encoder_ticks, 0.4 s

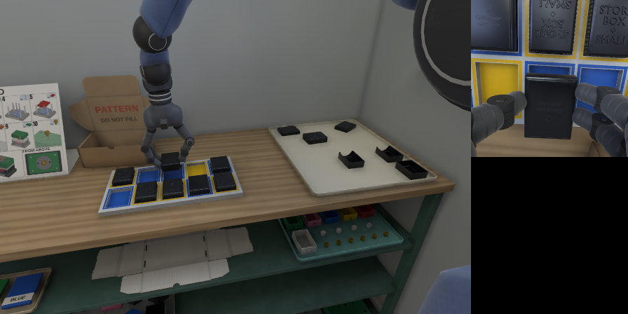R joints -7 124 -51 107 -27 19 107, 363 -860 73, 0 0 -100, 100 -5 0, 51, tips 0 -37 176, 15 37 178, -15 37 178. Torso joints 735. Base. Camera 337 -80 498, -20 -85 -49, -97 24 -2
1967,3462,1473,3265,1742,2260,3263,51,0,-37,176,15,37,178,-15,37,178,735,0,0,2048

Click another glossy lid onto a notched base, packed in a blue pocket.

1970,3463,1469,3266,1744,2260,3262,36,0,-12,168,15,17,173,-15,17,173,735,0,0,2048
